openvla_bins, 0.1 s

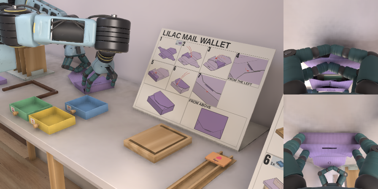R -172 -45 1391, -27 67 69, -82 22 -53, 93, tips 20 -56 131, 19 54 131, -19 54 131, -19 -54 131. L -280 -90 1534, 9 96 26, 81 -22 54, 0, tips 19 5 109, 19 -6 109, -19 -10 107, -19 2 108. Base. Camera 521, 0 -92 -38

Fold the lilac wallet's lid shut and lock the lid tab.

128 128 128 128 128 128 208 128 128 128 128 128 128 128 128 128 128 128 128 128 131 131 132 127 130 0 128 128 127 128 128 128 128 128 127 128 128 128 128 128 128
